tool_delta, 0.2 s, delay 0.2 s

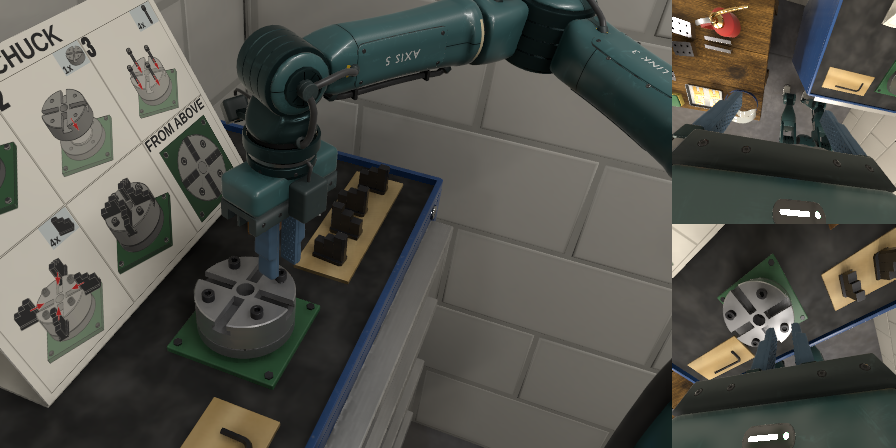R -31 457 510, -1 100 0, 65 1 76, 22. L -169 266 88, 0 100 0, 38 0 92, 110. Base. Camera 552, 4 63 78, 100 -6 0

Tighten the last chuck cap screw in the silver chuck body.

R500501513499500406500 L500500500
